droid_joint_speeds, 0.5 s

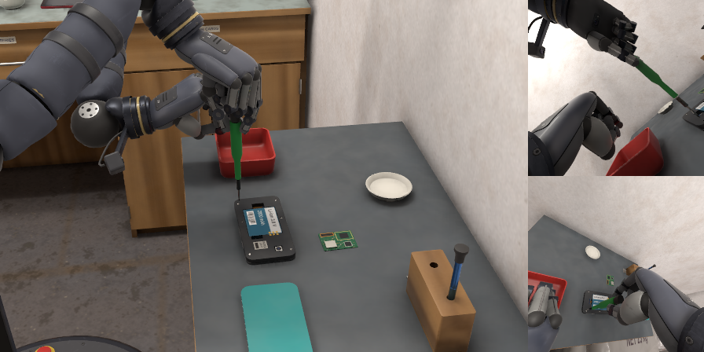R joints 9 10 -51 118 -23 -99 54, 411 -50 1025, 4 -8 -100, 98 -18 5, 3, tips 16 34 124, 16 59 125, 6 45 63, -10 43 56, -22 42 50. L joints 15 18 -90 84 -79 -97 104, 405 65 963, 84 25 -49, -51 3 -86, 0, tips 21 -44 80, 18 -48 125, 6 -43 74, -10 -40 67, -22 -39 60. Torso joints 921. Base. Camera 509 -868 1489, -6 83 -56, 100 7 -1

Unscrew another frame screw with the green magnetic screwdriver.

[0.01, -0.12, 0.00, -0.10, -0.14, -0.16, 0.18, 1.00, 0.000, 0.000, 0.000, 0.000, 0.000, 0.000, 0.000, 0.000, 0.000, 0.000, 0.000, 0.000, 0.000, 0.000, 0.000, 0.00, 0.01, 0.00, 0.01, 0.00, 0.00, 0.00, 1.00, 0.000, 0.000, 0.000, 0.000, 0.000, 0.000, 0.000, 0.000, 0.000, 0.000, 0.000, 0.000, 0.000, 0.000, 0.000, -0.002, 0.000, 0.000, 0.000]
